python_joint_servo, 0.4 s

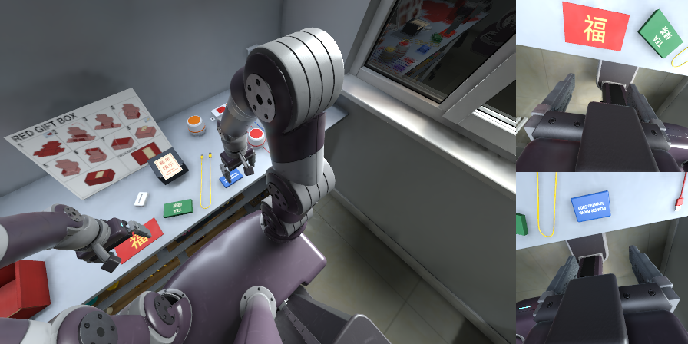R joints 3 0 8 139 0 32 -2, 291 -200 152, 0 0 -100, -1 -100 0, 94. L joints 3 1 6 141 0 33 -4, 291 201 155, 0 0 -100, -1 -100 0, 94. Torso joints 632. Base. Camera -7 -42 711, 39 -32 -86, -63 -78 0
right.servo_j([0.044, -0.005, 0.147, 2.434, -0.007, 0.564, -0.028])
right.gripper.move(0.094)
left.servo_j([0.052, 0.015, 0.100, 2.453, 0.003, 0.576, -0.061])
left.gripper.move(0.094)
torso.move(0.632)
base.move(0.000, 0.000, 0.000)

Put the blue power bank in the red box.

right.servo_j([0.034, 0.040, 0.160, 2.397, -0.008, 0.543, -0.239])
right.gripper.move(0.083)
left.servo_j([-0.051, 0.080, 0.114, 2.399, 0.006, 0.551, 0.240])
left.gripper.move(0.081)
